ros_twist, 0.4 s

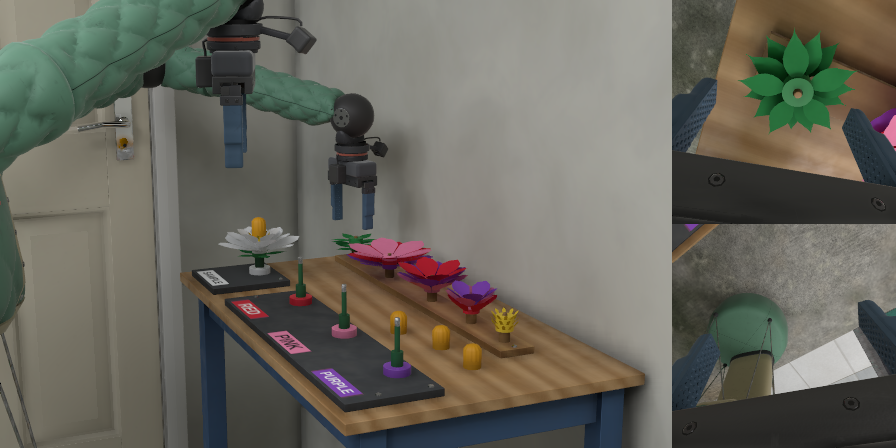R 547 -371 362, 0 0 -100, 0 -100 0, 110. L 735 484 92, 0 0 -100, 50 -87 0, 100. Camera 612 -1720 565, 4 98 -21, 100 -4 -1

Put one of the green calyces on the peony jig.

right_twist: {linear: {x: 0.000, y: 0.000, z: 0.000}, angular: {x: 0.00, y: 0.00, z: 0.00}}
right_gripper: {position: 0.110}
left_twist: {linear: {x: 0.002, y: 0.000, z: -0.037}, angular: {x: 0.01, y: -0.02, z: 0.00}}
left_gripper: {position: 0.100}
